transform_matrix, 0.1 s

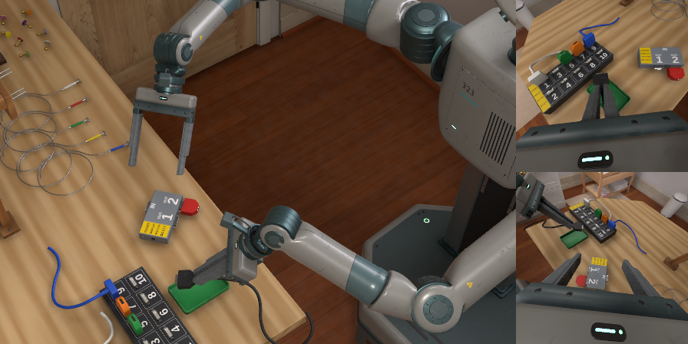R 690 -435 183, 56 44 -70, 62 -78 1, 100. L 752 -195 82, 50 -43 -75, -65 -76 0, 9. Camera 1209 586 1614, -38 -48 -79, -78 63 -1
right matrix: 0.545 0.623 0.561 0.690 0.442 -0.782 0.440 -0.435 0.712 0.008 -0.702 0.183; gripper: 0.100
left matrix: 0.576 -0.647 0.499 0.752 -0.486 -0.762 -0.428 -0.195 0.657 0.004 -0.754 0.082; gripper: 0.009

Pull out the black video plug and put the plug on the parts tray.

right matrix: 0.546 0.625 0.558 0.689 0.443 -0.781 0.441 -0.436 0.712 0.006 -0.703 0.187
left matrix: 0.576 -0.648 0.499 0.752 -0.487 -0.762 -0.428 -0.195 0.657 0.003 -0.754 0.082; gripper: 0.000
